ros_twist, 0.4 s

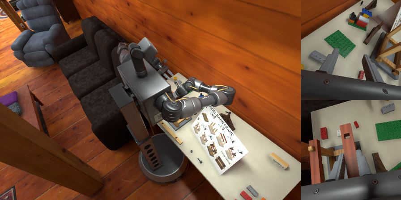R 286 70 969, -4 58 -81, 100 6 0, 25. L 406 312 920, 28 -77 -58, -87 -46 19, 54. Base. Camera -173 -739 2105, 19 61 -77, 85 -50 -19

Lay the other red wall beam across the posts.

right_twist: {linear: {x: 0.000, y: 0.001, z: -0.017}, angular: {x: 0.00, y: 0.00, z: 0.02}}
right_gripper: {position: 0.000}
left_twist: {linear: {x: 0.000, y: 0.000, z: 0.000}, angular: {x: 0.00, y: 0.00, z: 0.00}}
left_gripper: {position: 0.054}
cmd_vel: {linear: {x: 0.000, y: 0.000}, angular: {z: 0.000}}
